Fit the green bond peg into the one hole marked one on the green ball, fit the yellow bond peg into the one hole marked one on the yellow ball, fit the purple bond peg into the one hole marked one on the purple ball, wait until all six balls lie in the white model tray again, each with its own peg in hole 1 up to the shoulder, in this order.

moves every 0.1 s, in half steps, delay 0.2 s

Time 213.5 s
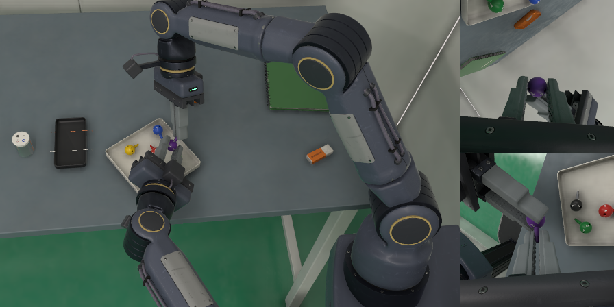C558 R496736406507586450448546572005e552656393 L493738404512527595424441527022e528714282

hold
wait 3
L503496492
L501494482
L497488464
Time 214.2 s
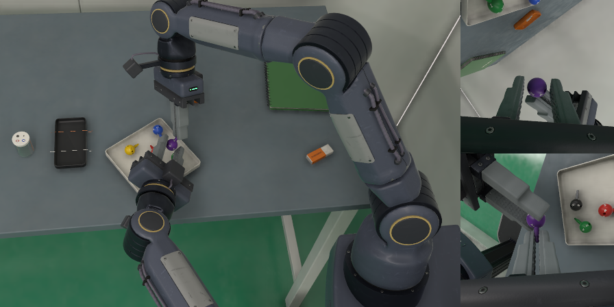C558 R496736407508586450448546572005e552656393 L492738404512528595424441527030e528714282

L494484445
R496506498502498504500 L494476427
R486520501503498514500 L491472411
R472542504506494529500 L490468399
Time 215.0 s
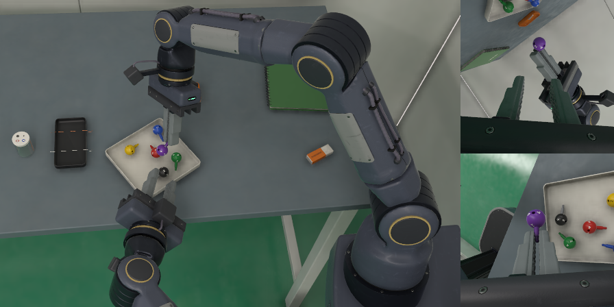C558 R490744407494588453438533571005e551657394 L489731378512528595424441526030e527708258

R461570507513494537500 L494476425
R480556504508498521500 L498484454
R494540502503500510500 L500492480
R502526500 L502496494
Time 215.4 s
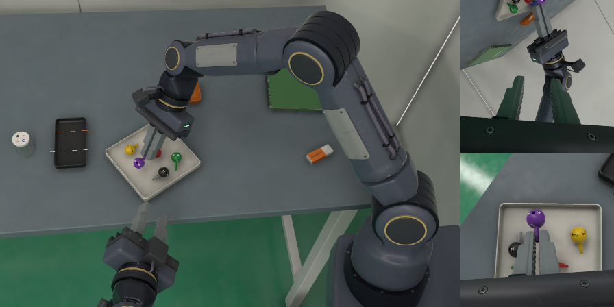C558 R479762409467585460427503568005e549661399 L487725360511528595424440526030e531705243

R502516498
R502508498
hold
hold
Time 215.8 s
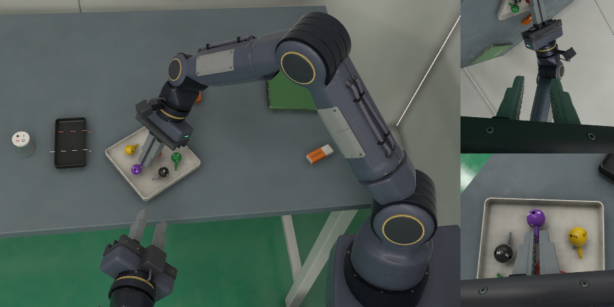C558 R478768410463584461427499568005e547664401 L487724357512528595424440527030e532704242

L502498498
hold
R502496498500500500515
R502498498500500500510
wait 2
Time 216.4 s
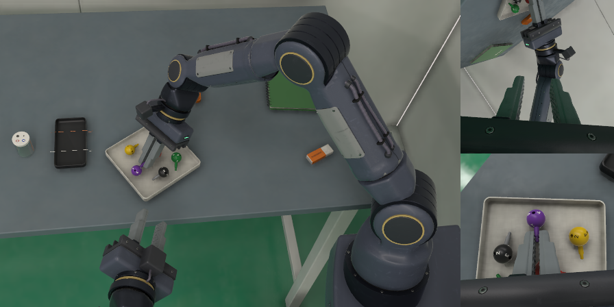C558 R478769410463584461427499568005e547664401 L487724357512528595424440527030e532704242

hold
hold
hold
hold
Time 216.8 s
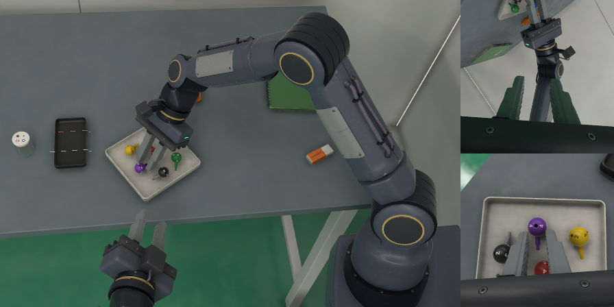C558 R478769410463584461427499568020e546664401 L487724357512528595424440527030e532704242

hold
hold
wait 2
R502490500
R506480502
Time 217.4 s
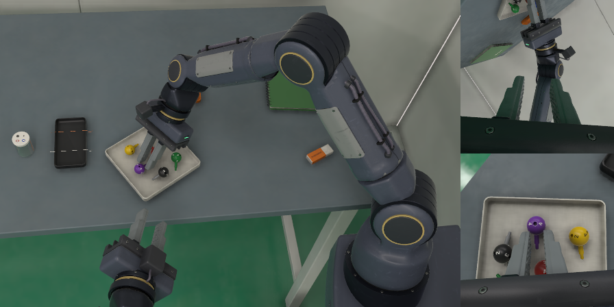C558 R478769410463584461427499568015e546664401 L487724357512528595424440527030e532704242

R509462507
R513444511
R511420511500500500536
R508398505
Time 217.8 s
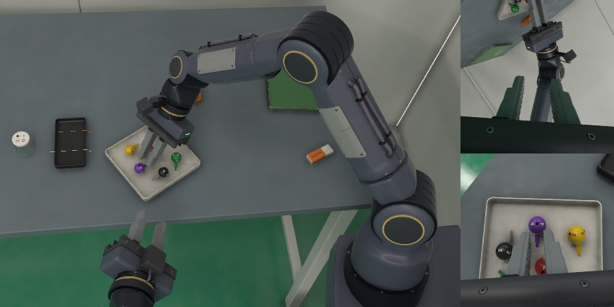C558 R479765410463584461427499568015e548662401 L487724357512528595424440527030e532704242

R506398500
R504420498
R502450498
R502478498
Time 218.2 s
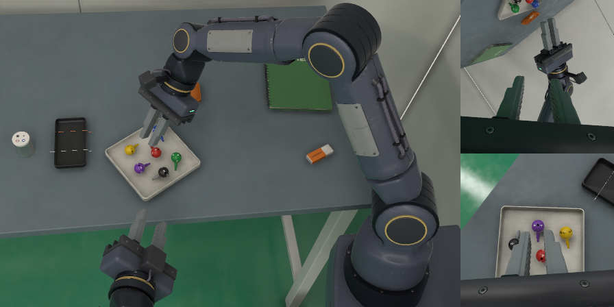C558 R480747412463584461427499568021e557655398 L487724357512528595424440527030e532704242

hold
hold
hold
hold
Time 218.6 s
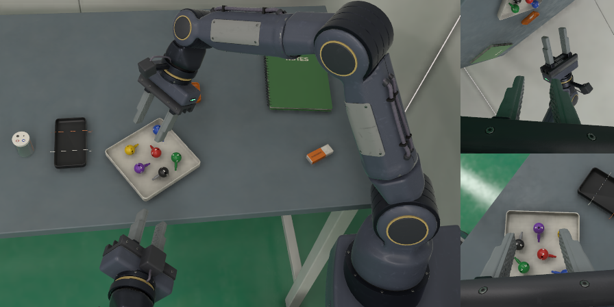C558 R480741412463584461427499568051e559653397 L487724357512528595424440527030e531704242

hold
hold
hold
hold
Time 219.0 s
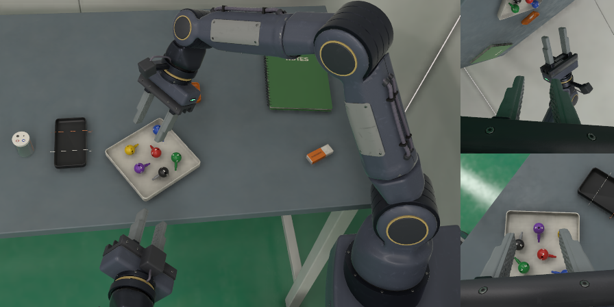C558 R480741412463584461427499568051e559653397 L487724357512528595424440527030e531704242

hold
hold
hold
hold
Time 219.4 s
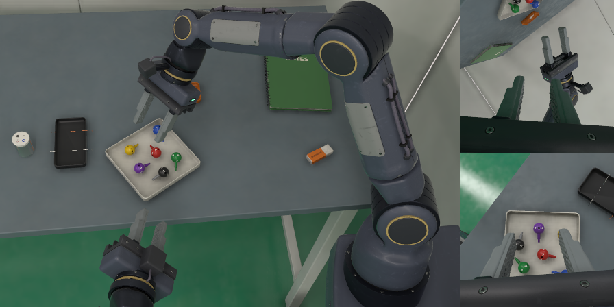C558 R480741412463584461427499568051e559653397 L487724357512528595424440527030e531704242

hold
hold
hold
hold
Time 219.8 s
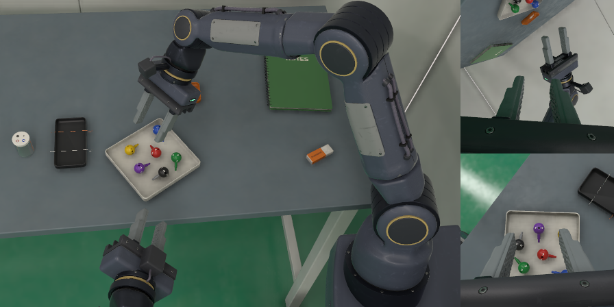C558 R480741412463584461427499568051e559653397 L487724357512528595424440527030e532704242

hold
